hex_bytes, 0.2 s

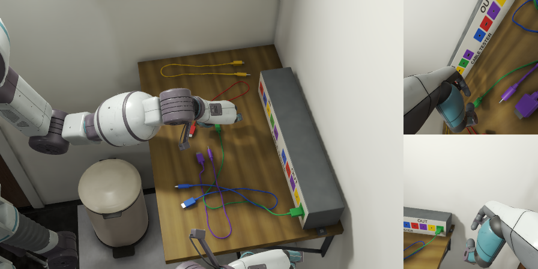R 151 1052 418, 26 85 45, 96 -28 -3, 14, tips 24 34 133, 26 83 136, 9 54 93. L 40 1175 897, -3 88 47, -98 6 -17, 9, tips 24 -37 132, 26 -79 134, 9 -54 92. Base. Camera 1205, -1 81 59, 100 1 0

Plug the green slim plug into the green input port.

800800800800800800E0E8008008008008008008008008008758138947D77FB7B3F8F80D7B17E581384E7E580A8007BF800800800
